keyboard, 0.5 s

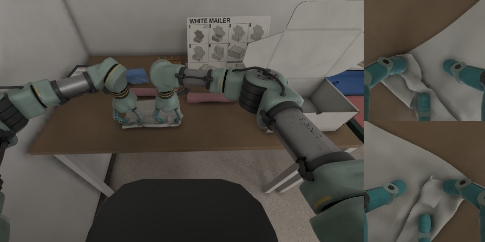R -56 518 457, 0 99 14, 0 14 -99, 54, tips 0 -35 147, 30 17 146, -30 18 147. L -215 517 456, 0 99 14, -1 -14 99, 54, tips 0 35 146, 30 -17 147, -30 -18 146. Base. Head 0 50. Camera 537, 0 77 64, 100 0 0

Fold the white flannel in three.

R> d6 r12 w10 k5 z2 index 0 1 1 L> d1 r12 w5 k5
